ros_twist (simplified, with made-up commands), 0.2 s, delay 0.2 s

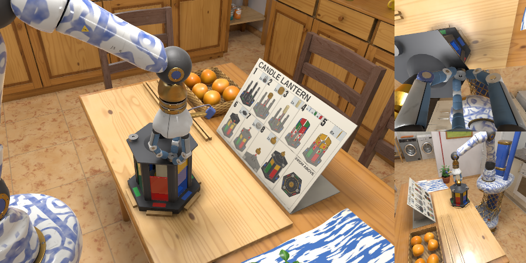R 451 -111 203, 3 6 -100, -89 -45 -5, 18, tips 0 -17 145, 11 14 145, -18 1 144. Base. Camera -13 -538 763, 63 48 -61, 62 -78 3

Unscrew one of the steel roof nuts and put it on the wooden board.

twist: {linear: {x: 0.001, y: -0.001, z: 0.000}, angular: {x: -0.06, y: -0.20, z: 2.03}}
gripper: {position: 0.003}
thumb: {thumb_x: 0.000, thumb_y: 0.000, thumb_z: 0.000}
index: {index_x: 0.004, index_y: -0.011, index_z: 0.003}
middle: {middle_x: 0.000, middle_y: 0.000, middle_z: 0.000}
cmd_vel: {linear: {x: 0.000, y: 0.000}, angular: {z: 0.00}}
